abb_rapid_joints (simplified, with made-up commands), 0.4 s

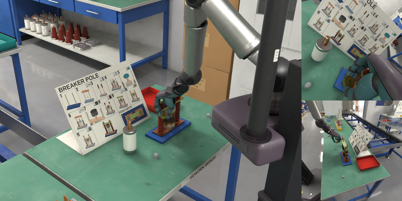R joints -42 48 -21 124 -22 -29 31, 445 187 966, -1 0 -100, 91 42 -1, 21, tips 15 26 124, 24 62 125, 6 63 125, -10 43 56, -22 42 51. Torso joints 858. Camera -733 795 1756, 80 -37 -48, -42 -91 1
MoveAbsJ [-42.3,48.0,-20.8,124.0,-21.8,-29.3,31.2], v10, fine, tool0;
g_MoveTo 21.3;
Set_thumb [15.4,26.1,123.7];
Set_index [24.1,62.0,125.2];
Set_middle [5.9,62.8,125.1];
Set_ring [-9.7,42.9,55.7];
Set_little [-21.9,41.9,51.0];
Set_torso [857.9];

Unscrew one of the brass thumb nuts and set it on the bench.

MoveAbsJ [-49.4,69.5,-18.5,120.3,-5.2,-43.8,28.3], v300, fine, tool0;
g_MoveTo 6.3;
Set_thumb [16.4,41.0,119.7];
Set_index [22.7,53.7,122.4];
Set_middle [6.2,54.9,122.0];
Set_ring [-9.8,43.1,55.6];
Set_little [-21.2,41.0,51.6];
